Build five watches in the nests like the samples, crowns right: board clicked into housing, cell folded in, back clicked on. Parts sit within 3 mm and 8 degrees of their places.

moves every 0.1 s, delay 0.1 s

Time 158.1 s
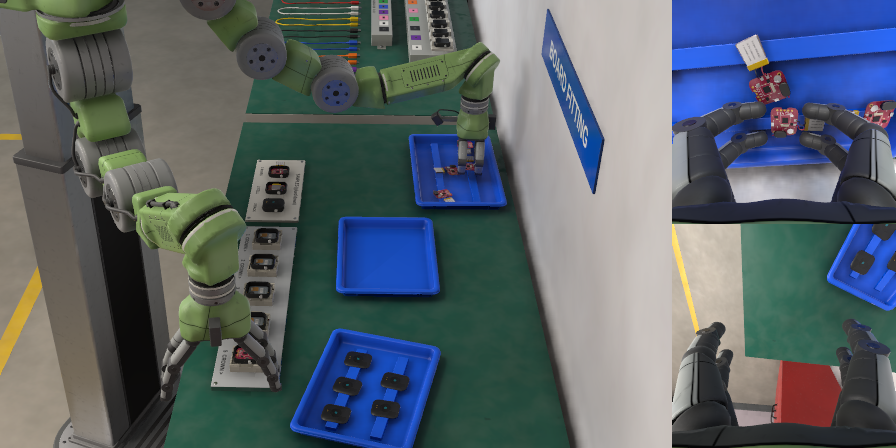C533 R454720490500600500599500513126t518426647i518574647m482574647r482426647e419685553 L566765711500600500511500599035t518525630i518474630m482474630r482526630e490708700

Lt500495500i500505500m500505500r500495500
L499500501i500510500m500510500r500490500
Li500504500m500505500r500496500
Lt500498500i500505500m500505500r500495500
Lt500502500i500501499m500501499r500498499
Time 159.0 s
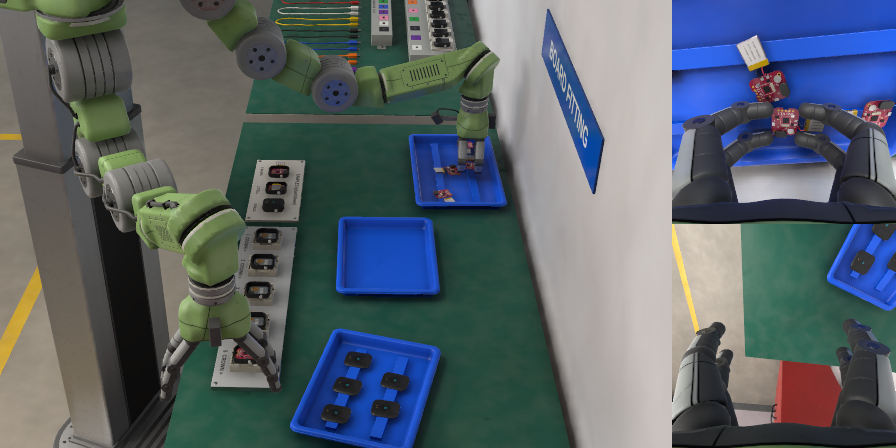C533 R454720490500600500599500513126t518426647i518574647m482574647r482426647e419685553 L566764711500600500511500599023t518522630i518482630m482481630r482520631e490708700

L498471499r500493497
L494471494t500497498i500506497m500507496r500492496
L488478487i500507497m500508497r500491496
L481487477
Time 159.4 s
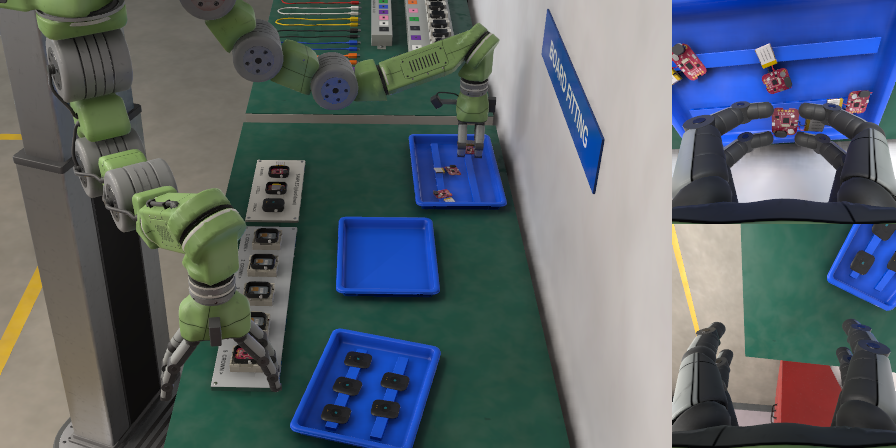C533 R454720490500600500599500513126t518426647i518574647m482574647r482426647e419685553 L565753709501600500511500599023t518522630i518482630m482481630r482520631e490706700

L474494467500499501500
L468499460
L465500456
L463500454
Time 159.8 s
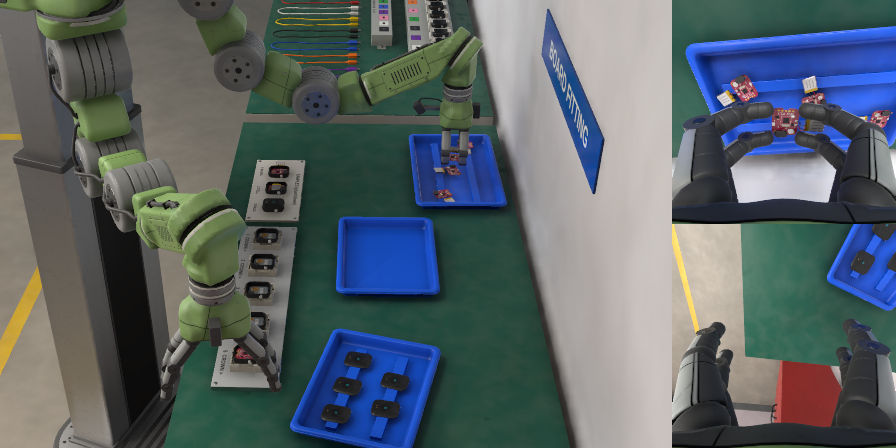C533 R454720490500600500599500513126t518426647i518574647m482574647r482426647e419685553 L553751694501600501510499600023t518522630i518482630m482481630r482520631e481711694

L463500454499499501500
L464500455
L464500455500499501500
L464500455500499501500
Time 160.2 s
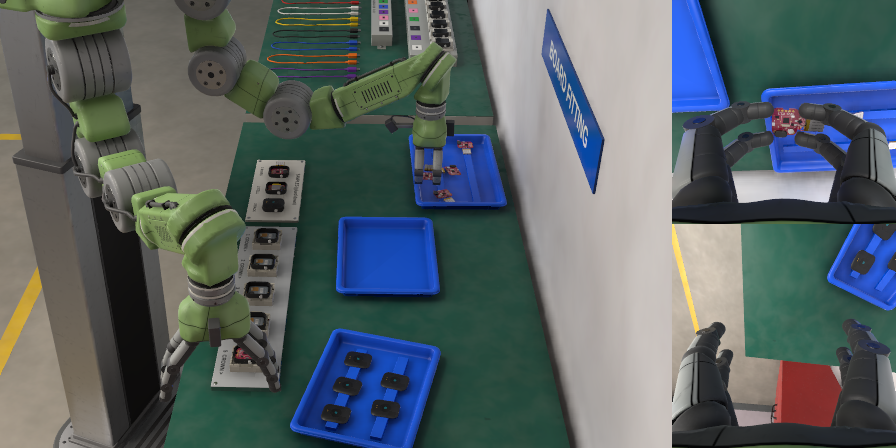C533 R454720490500600500599500513126t518426647i518574647m482574647r482426647e419685553 L538751673501600500509500600023t518522630i518482630m482481630r482520631e468716686

L464500455499499501500
L464499455499499501500
L464499455
L464500454
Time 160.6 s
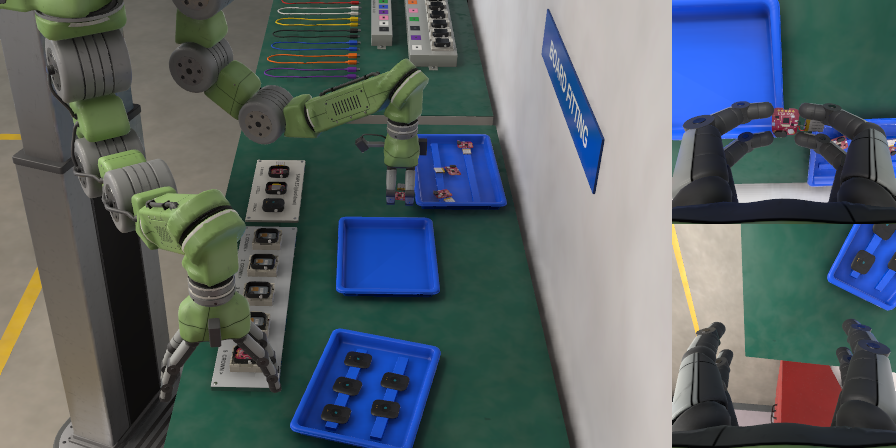C533 R454720490500600500599500513126t518426647i518574647m482574647r482426647e419685553 L523750653501600501507499600023t518522630i518482630m482481630r482520631e457716681

L464500455499499501500
L464500455
L464500455
L464499455499499500500
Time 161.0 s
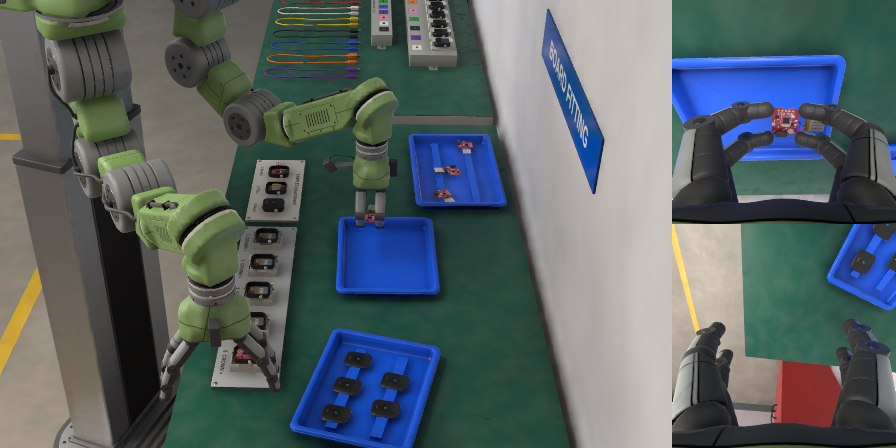C533 R454720490500600500599500513126t518426647i518574647m482574647r482426647e419685553 L507750632501600501506499600023t518522630i518482630m482481630r482520631e450716677

L464499456
L464499456499499501500
L464499455
L465499455499499500500
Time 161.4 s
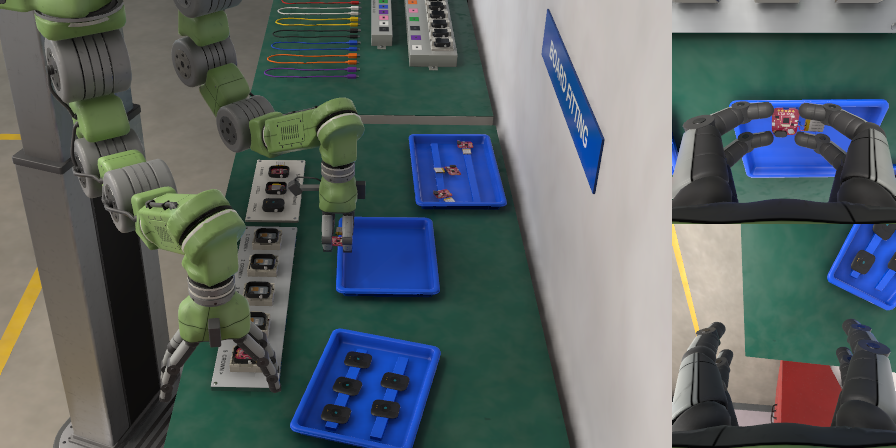C533 R454720490500600500599500513126t518426647i518574647m482574647r482426647e419685553 L492750612501600501505499600023t518522630i518482630m482481630r482520631e447716670

L465499456499499500500
L464499456
L464499455499499501500
L466498457
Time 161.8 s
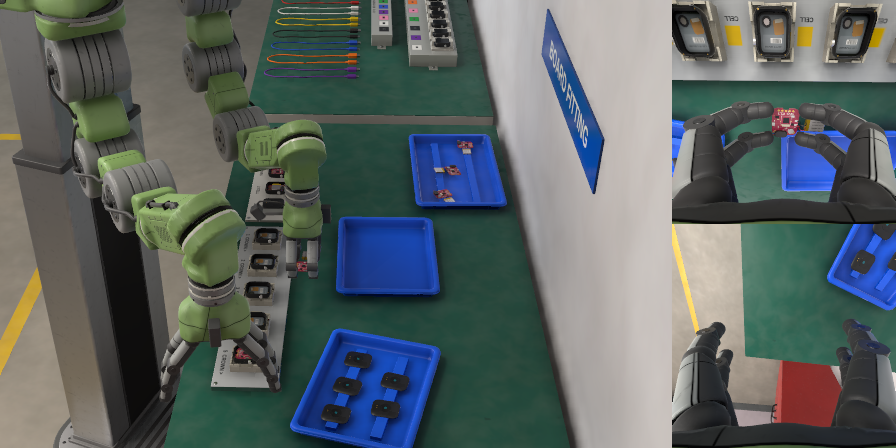C533 R454720490500600500599500513126t518426647i518574647m482574647r482426647e419685553 L477750592501600501503499600023t518522630i518482630m482481630r482520631e446715659

L468498460499499500500
L472498465
L477498472
L483499481
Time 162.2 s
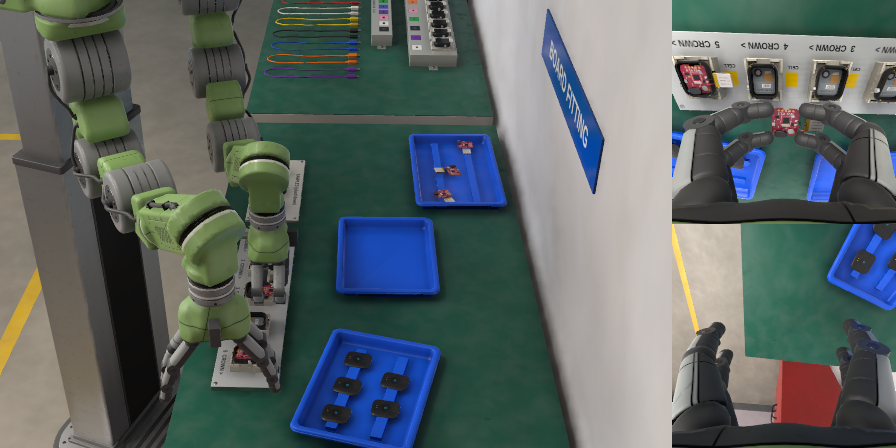C533 R454720490500600500599500513126t518426647i518574647m482574647r482426647e419685553 L464750575501600501502499600023t518522630i518482630m482481630r482520631e443714646

L490499489
L495499495
L498499499e499482501
Le500482503
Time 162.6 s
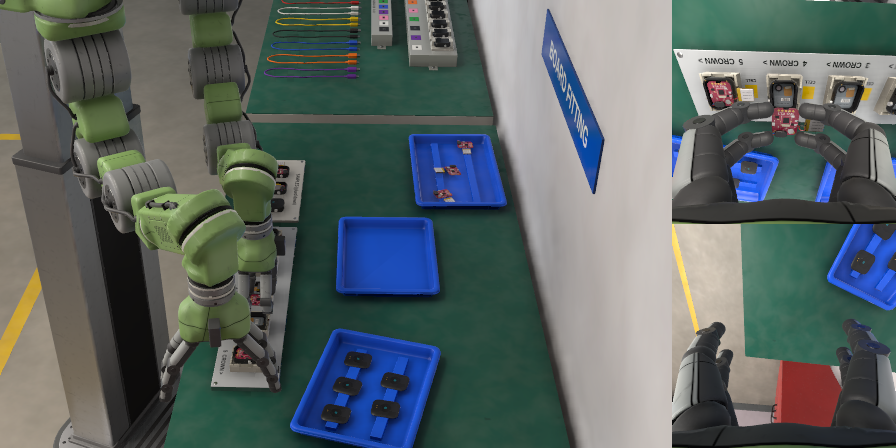C533 R454720490500600500599500513126t518426647i518574647m482574647r482426647e419685553 L460750570501600500502500600023t518522630i518482630m482481630r482520631e442713641

Le500482503
Le499474505
Le500481503
Le500481503
Le500481503
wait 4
L500498501
hold
hold
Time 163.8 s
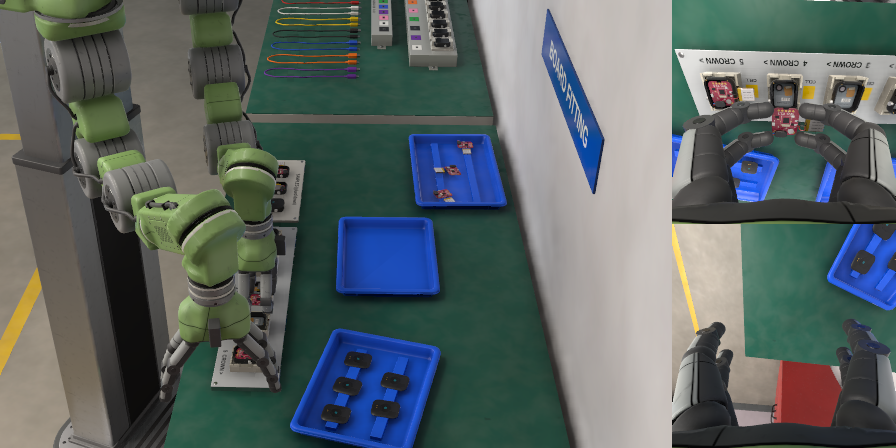C533 R454720490500600500599500513126t518426647i518574647m482574647r482426647e419685553 L460749570501600500502500600023t518522630i518482630m482481630r482520631e442713641

hold
L497503501500499500500
L494508501500498501500
L492512501500497501500
L491513501
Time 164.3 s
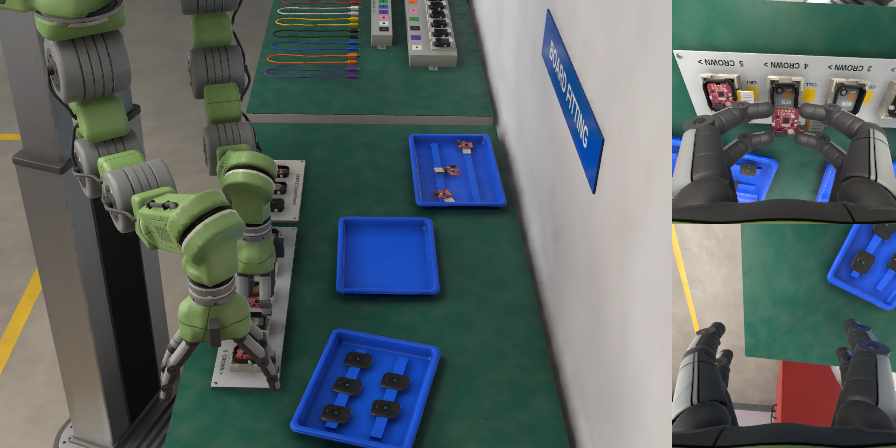C533 R454720490500600500599500513126t518426647i518574647m482574647r482426647e419685553 L459751570500600500501500600023t518522630i518482630m482481630r482520631e442714641

L494512501500499500500
L497510501
L499508501
L500505501t500497499i500506498m500508495r500490495
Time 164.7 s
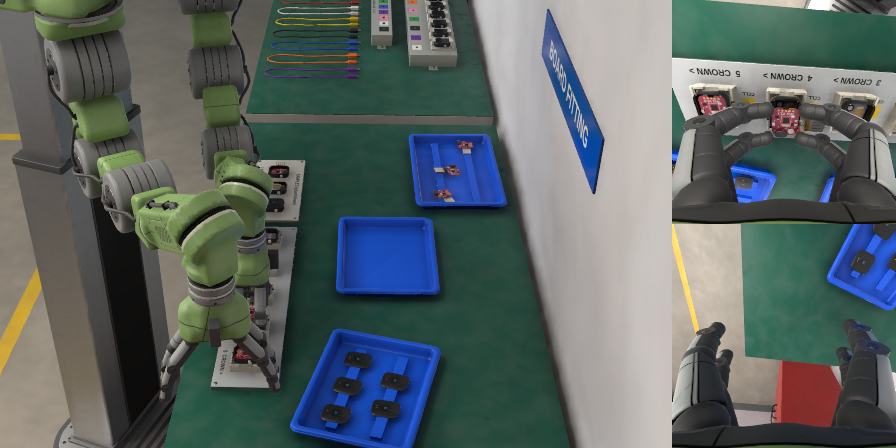C533 R454720490500600500599500513126t518426647i518574647m482574647r482426647e419685553 L457757569500600501498499600023t518522630i518482630m482481630r482520631e441716642

L500502501
hold
hold
L499499502
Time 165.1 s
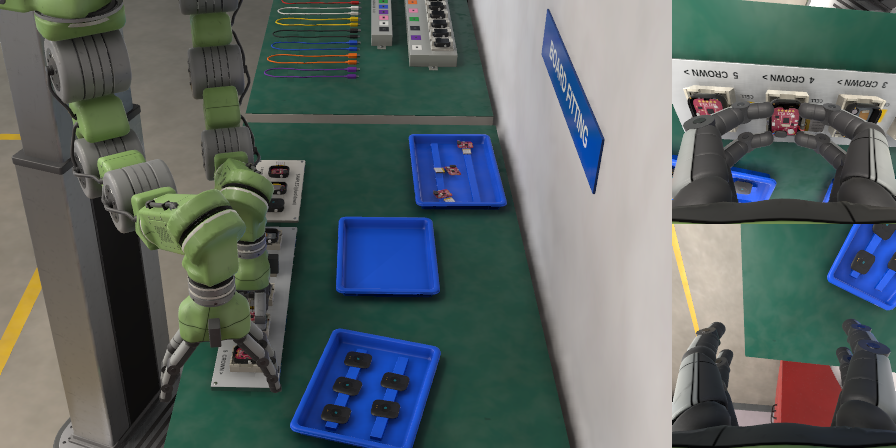C533 R454720490500600500599500513126t518426647i518574647m482574647r482426647e419685553 L457759569500600500498500600023t518522630i518482630m482481630r482520631e441717642

Lt500498499i500505498m500506497r500493496
Lt500499500i500502500m500502499r500497499
Lt500501500i500499500m500499500r500501500
Lt500502500m500498500
Lt500503500i500497500m500497500r500503500
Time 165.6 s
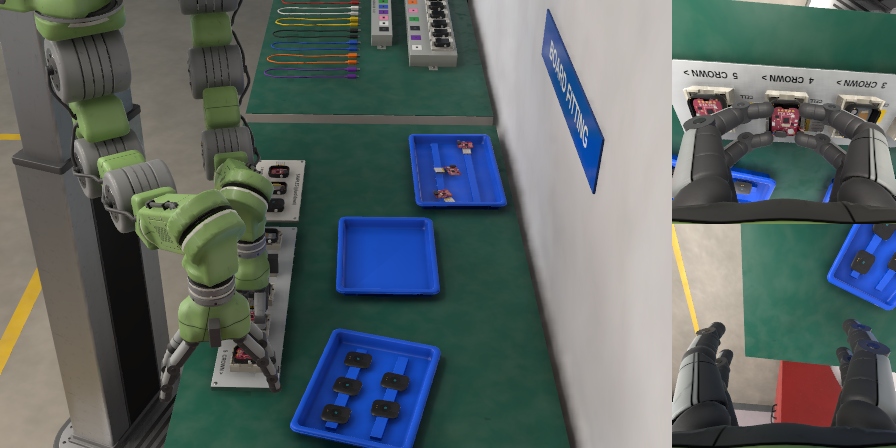C533 R454720490500600500599500513126t518426647i518574647m482574647r482426647e419685553 L456759570500600500498500600024t518522630i518482630m482481630r482520631e441717642

Lt500505500i500493500m500494500r500506500
Lt500505500i500492500m500493500r500507500
Li500493500
hold
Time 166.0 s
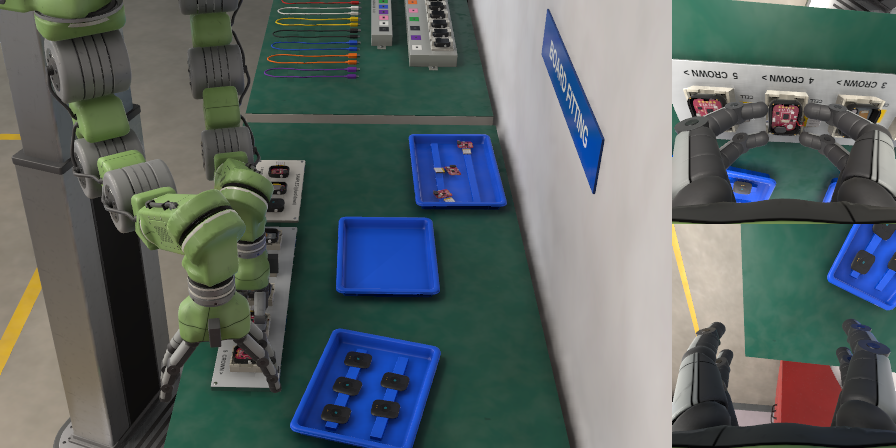C533 R454720490500600500599500513126t518426647i518574647m482574647r482426647e419685553 L456759569500600500498500600036t518527630i518475630m482474630r482526631e441717642

Lr500501500
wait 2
L500498501
L500492502
L501485503
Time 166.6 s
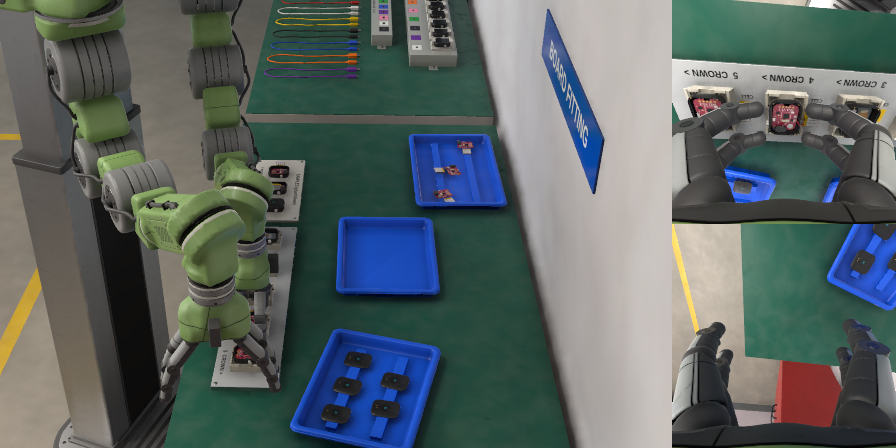C533 R454720490500600500599500513126t518426647i518574647m482574647r482426647e419685553 L457758569500600500498500600040t518529630i518472630m482472630r482528631e441717642

L505483509499505500500
L511485517500511500500
L520490528500519500500
L527496538500525500500
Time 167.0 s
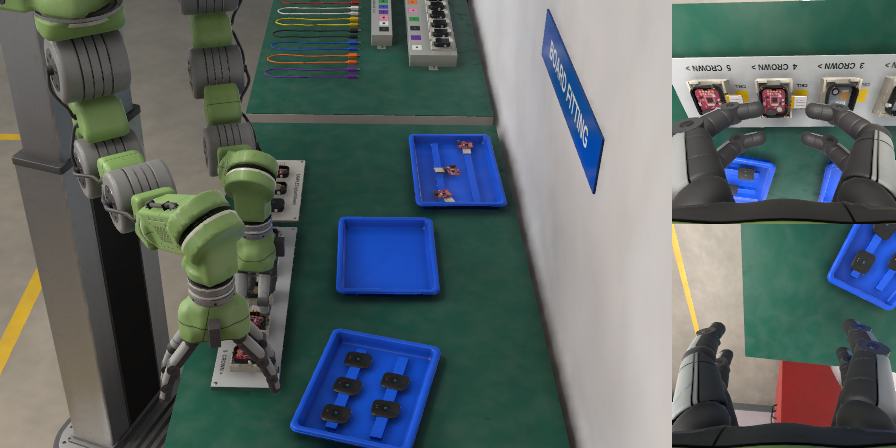C533 R454720490500600500599500513126t518426647i518574647m482574647r482426647e419685553 L460751574500600500510501599040t518529630i518472630m482472630r482528631e442716644

L531500544500529500500
L534500546500532500500
L535500547500532500500
L535501548500532500500
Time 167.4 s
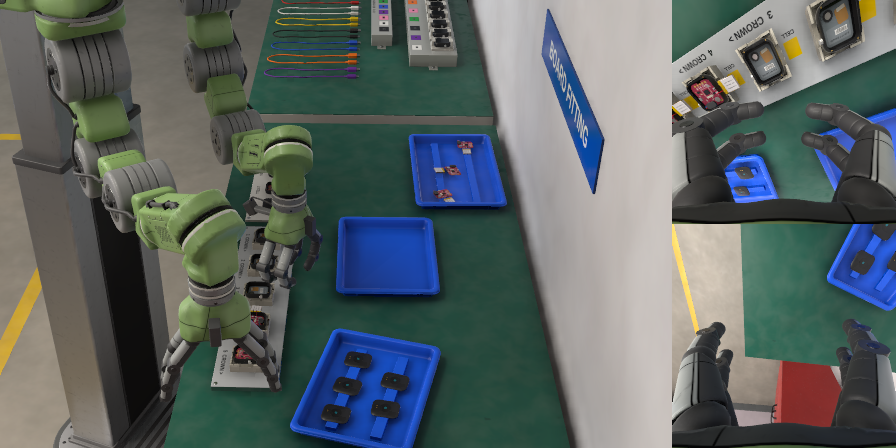C533 R454720490500600500599500513126t518426647i518574647m482574647r482426647e419685553 L474751593499600498552502585040t518529630i518472630m482472630r482528631e444717658

L535501548500533500500
L535500547500533500500
L535500547501532500500
L535501548501532500500
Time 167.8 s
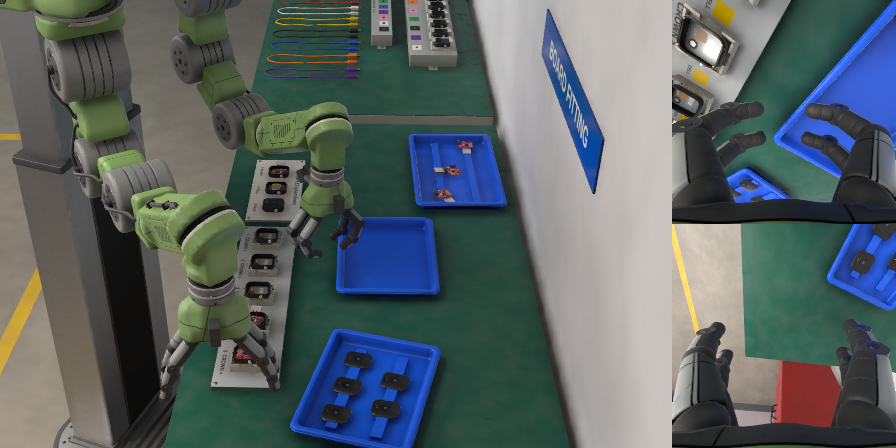C533 R454720490500600500599500513126t518426647i518574647m482574647r482426647e419685553 L490751614497600498586503550040t518529630i518472630m482472630r482528631e445715671

L535501548501533500500
L535500547500533500500
L535500547500532500500
L535500548501532500500
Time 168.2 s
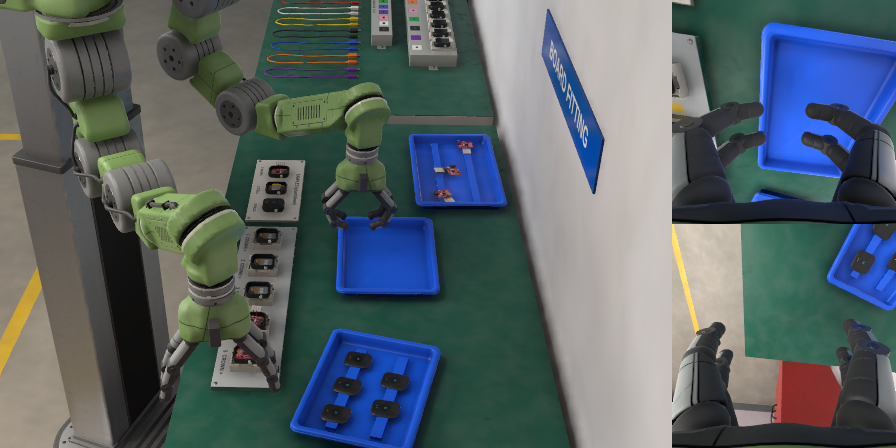C533 R454720490500600500599500513126t518426647i518574647m482574647r482426647e419685553 L505751635496600499600504503040t518529630i518472630m482472630r482528631e447710678

L535501548501533500500
L536500547501533500500
L535500547501532500500
L535500548501532499500
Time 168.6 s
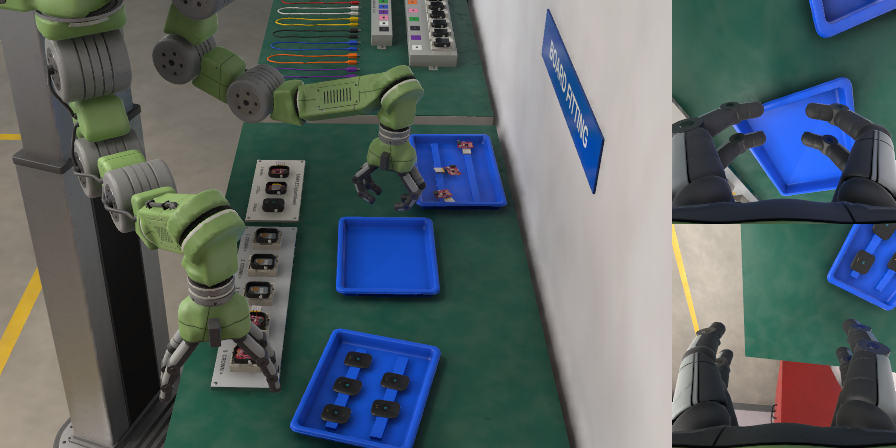C533 R454720490500600500599500513126t518426647i518574647m482574647r482426647e419685553 L520751655495600502589506455040t518529630i518472630m482472630r482528631e452705682

L535500548501533499500
L536500547501533499500
L536500547501532500500
L535500547501532500500
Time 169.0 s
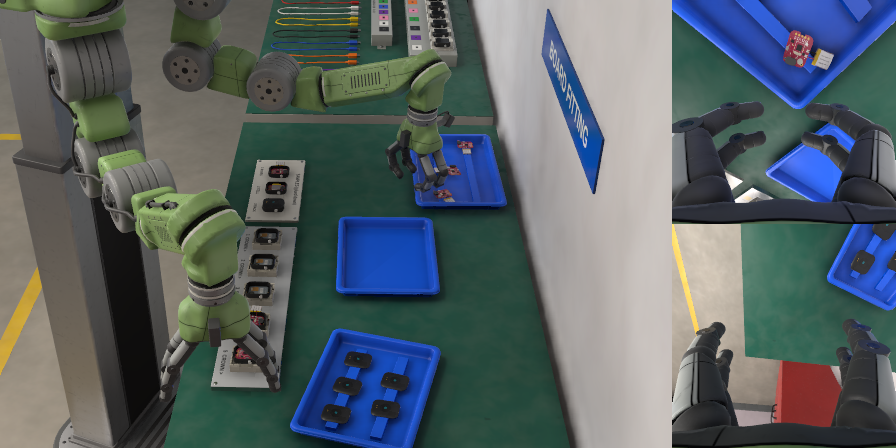C533 R454720490500600500599500513126t518426647i518574647m482574647r482426647e419685553 L535752676496600504558506419040t518529630i518472630m482472630r482528631e461700686

L533500545501531499500
L530499541501528499500
L525499534501523499500
L519500526500518499500
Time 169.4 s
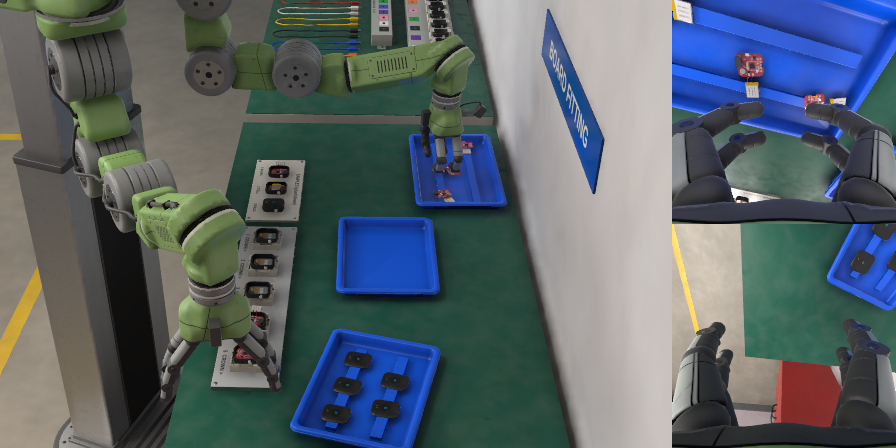C533 R454720490500600500599500513126t518426647i518574647m482574647r482426647e419685553 L549752695497600507517507402040t518529630i518472630m482472630r482528631e472695691

L513500517500512499500
L508499510500507499500
L503499505501504499500
hold
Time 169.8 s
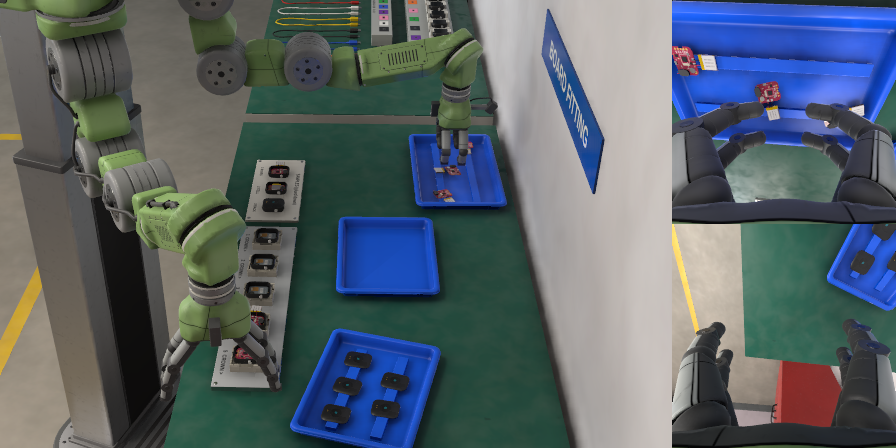C533 R454720490500600500599500513126t518426647i518574647m482574647r482426647e419685553 L554752701499600507501507400040t518529630i518472630m482472630r482528631e477693694

hold
hold
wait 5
Lt500504502i500495502m500494502r500505502
Lt500508507i500489510m500489510r500511509
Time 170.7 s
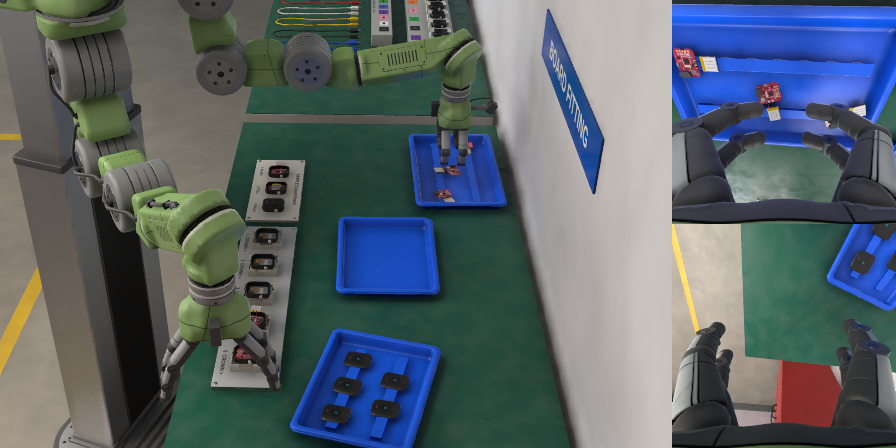C533 R454720490500600500599500513126t518426647i518574647m482574647r482426647e419685553 L554752701500600507500507400040t518529630i518472630m482472630r482528631e477693694

Lt500513515i500488515m500488515r500512515
Lt500515513i500482513m500483513r500518513
Lt500516508i500482507m500482507r500518507
Lt500516502i500481502m500481502r500518502
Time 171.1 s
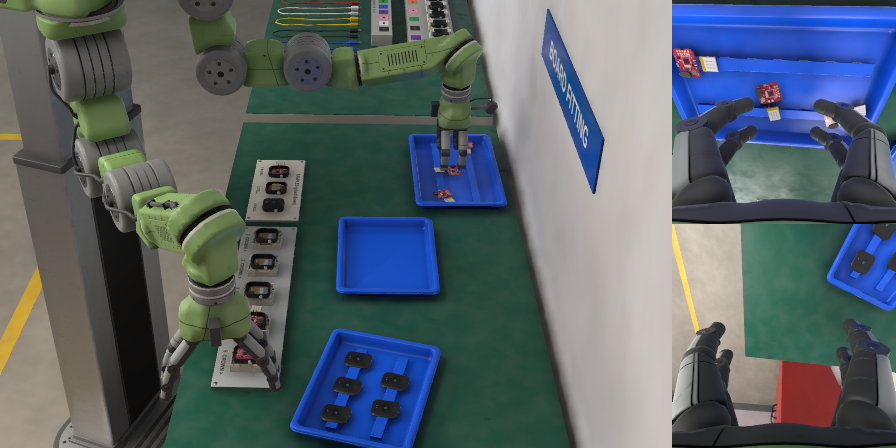C533 R454720490500600500599500513126t518426647i518574647m482574647r482426647e419685553 L554752701500600507500507400068t518542644i518457644m482457644r482543644e477693694

Lt500520500i500482500m500482500r500518500
Lt500521500i500482500m500482500r500518500
Li500486500m500486500r500514500
Lt500508500
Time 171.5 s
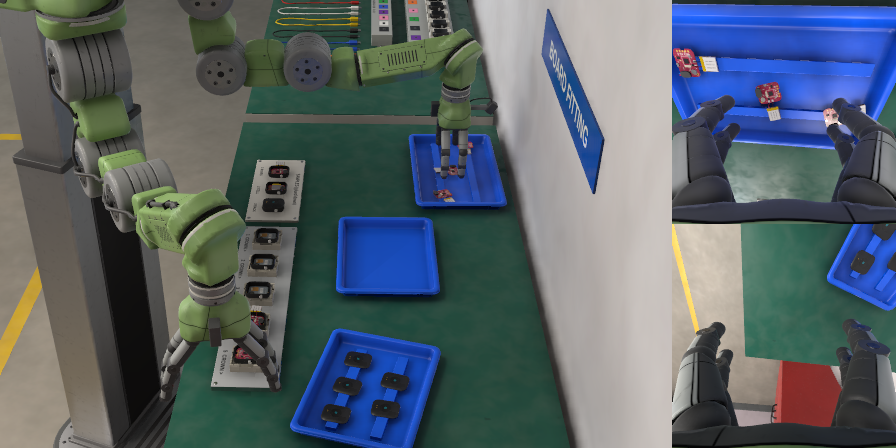C533 R454720490500600500599500513126t518426647i518574647m482574647r482426647e419685553 L554752701500600507500507400116t518566646i518434646m482434647r482566647e477693694

hold
hold
hold
hold
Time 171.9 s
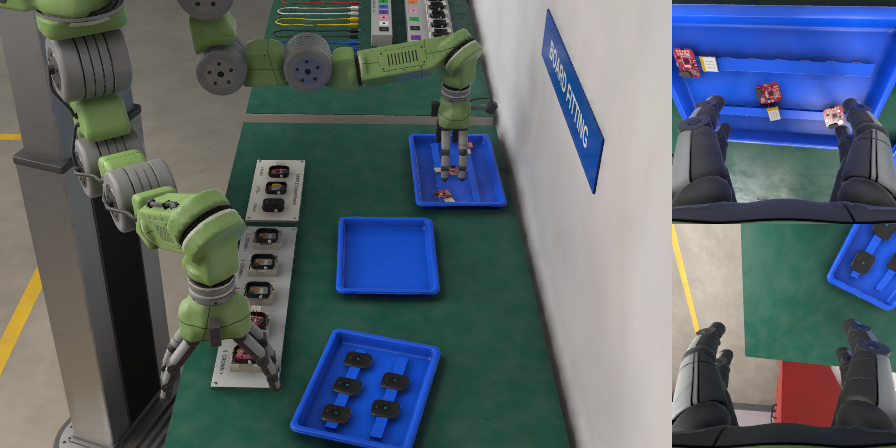C533 R454720490500600500599500513126t518426647i518574647m482574647r482426647e419685553 L554752701500600507500507400126t518574646i518426646m482426646r482574647e477693694

Re501501499 L500503500e501495500
L500509499e501498499
L500512498499500499500e501504499
L500514498
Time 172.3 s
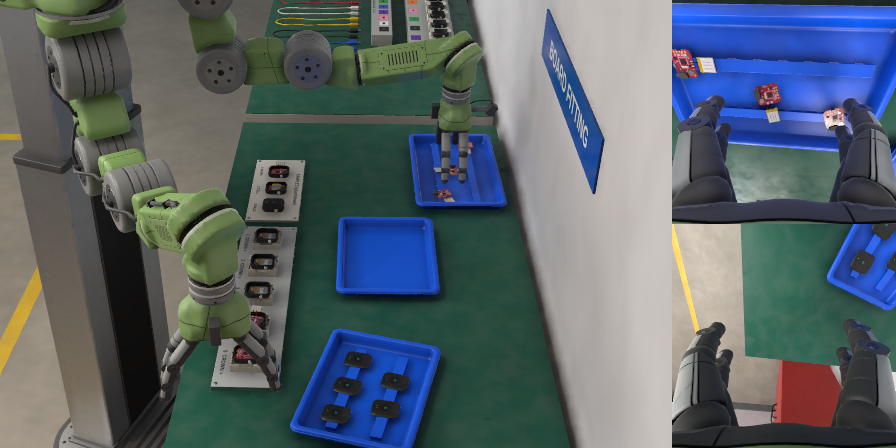C533 R454720490500600500599500513126t518426647i518574647m482574647r482426647e419685553 L554754701500600507500507400126t518574646i518426646m482426646r482574647e477692694

L500511499
L500509500
L499506501
hold
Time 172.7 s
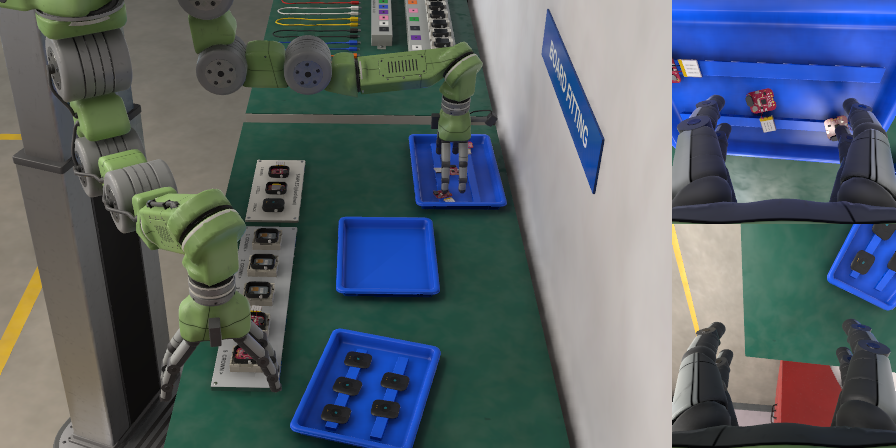C533 R454720490500600500599500513126t518426647i518574647m482574647r482426647e419685553 L554759700500600507500507400126t518574646i518426646m482426646r482574647e477695693

hold
hold
L500500504
L500500507
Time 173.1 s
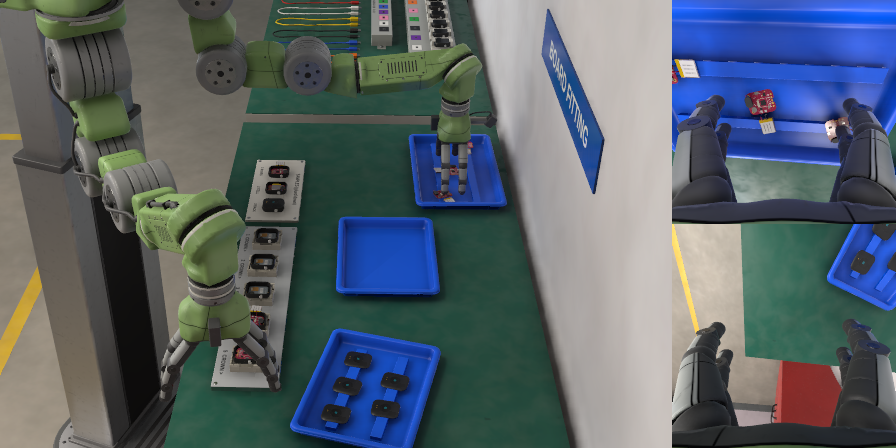C533 R454720490500600500599500513126t518426647i518574647m482574647r482426647e419685553 L554760700500600506500506400126t518574646i518426646m482426647r482575647e477695694

L499500509
L499500510
L499500510r500498500
L499500509
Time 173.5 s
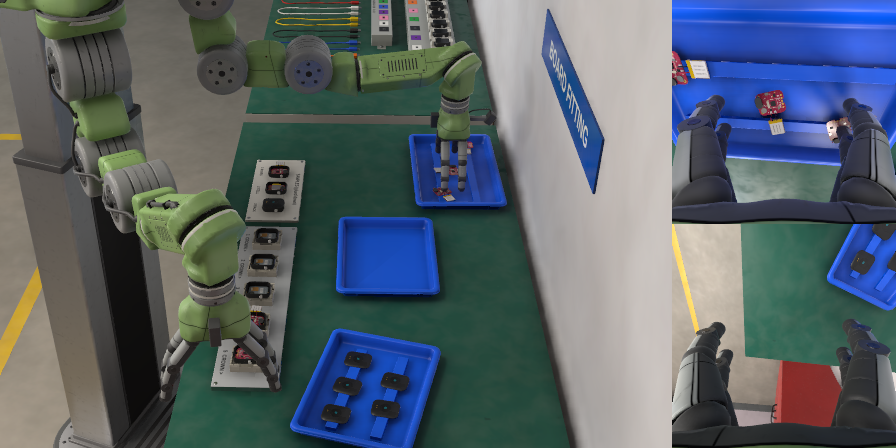C533 R454720490500600500599500513126t518426647i518574647m482574647r482426647e419685553 L554760704500600506501506400126t518574646i518426646m482426647r482575646e477695695

L499500508r500497501
L499500507
hold
L499499502
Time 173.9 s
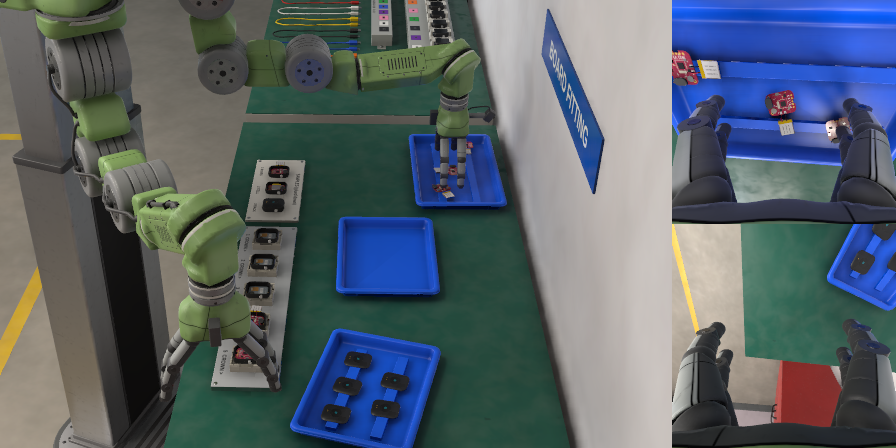C533 R454720490500600500599500513126t518426647i518574647m482574647r482426647e419685553 L554760707500600506501506400126t518574646i518426646m482426647r482574646e477695696

L500495501
L500491501r500498501
L499490500r500500501
L498493500r500501500
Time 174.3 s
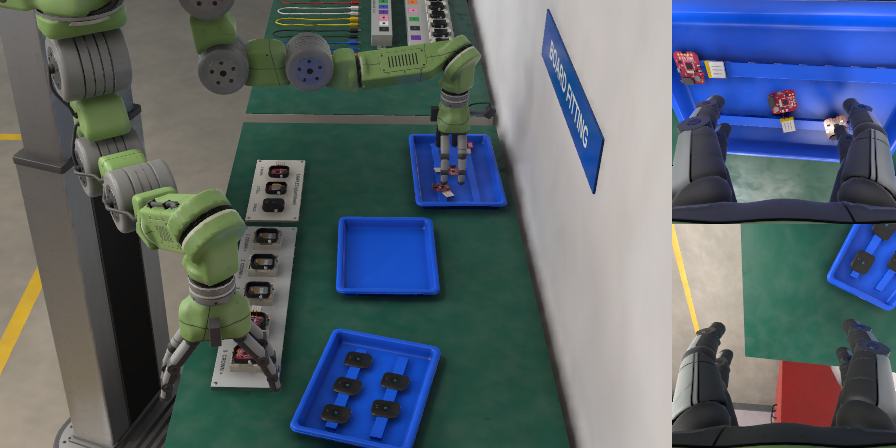C533 R454720490500600500599500513126t518426647i518574647m482574647r482426647e419685553 L555757707500600507500507400126t518574646i518426646m482426647r482573647e477694696

L499496501
hold
hold
hold
L497500493499496500500t500494500i500506500m500506500r500495499
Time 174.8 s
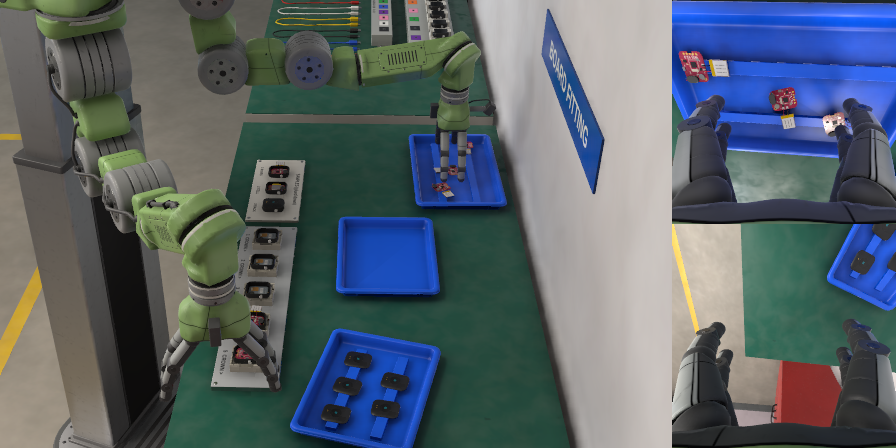C533 R454720490500600500599500513126t518426647i518574647m482574647r482426647e419685553 L554756707500600507500507400126t518574646i518426646m482426647r482574647e477693696

L495500485498491500500t500488500i500512500m500511500r500489499
L492501475498486500500t500488500i500512500m500512500r500489500
L490501467497483499500t500491500i500511500m500511500r500489500
L489502467496483499500t500494500i500511500m500511500r500488500
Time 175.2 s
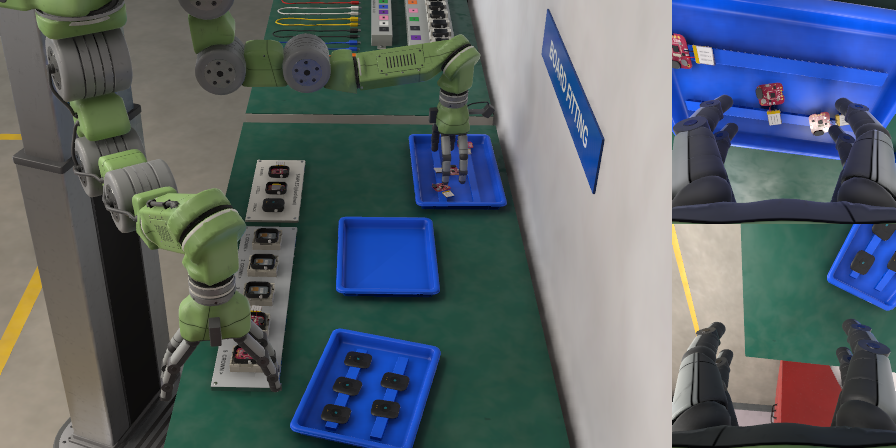C533 R454720490500600500599500513126t518426647i518574647m482574647r482426647e419685553 L553756701500600505513505401110t518563647i518437647m482436647r482563647e476694694

L491502472497484500500t500495500i500511500m500511500r500489500
L494501480498489500500t500495500i500511500m500511500r500489500
L496500488498494500500t500494500i500511498m500511498r500488497
L497500495498497500500t500493500i500512494m500511494r500488494
